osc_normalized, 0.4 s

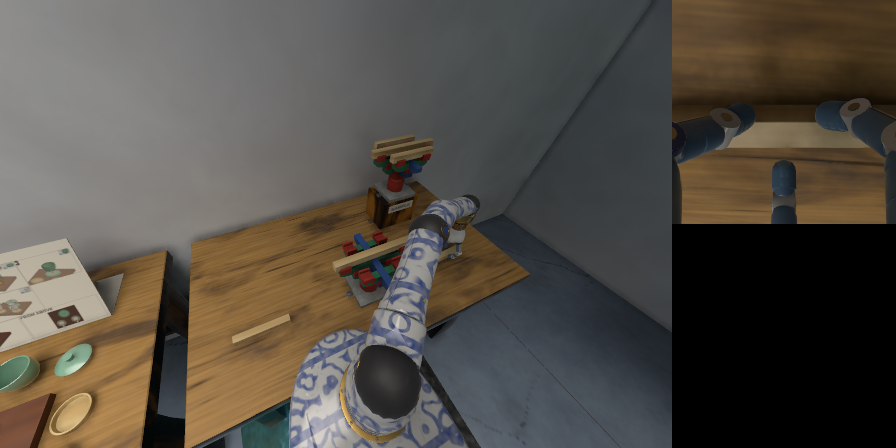R 376 -555 44, -1 -1 -100, -45 -89 1, 47, tips 0 -30 147, 28 16 146, -27 16 147. Base. Head -24 45. Camera 15 118 803, 65 -29 -70, -41 -91 0

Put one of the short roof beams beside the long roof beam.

[-0.001, 0.000, -0.096, 0.000, 0.000, 0.000, 0.76, 0.000, 0.029, 0.000, -0.038, -0.019, -0.002, 0.022, -0.013, -0.006, 0.000, 0.000, 0.000, 0.000, 0.000]
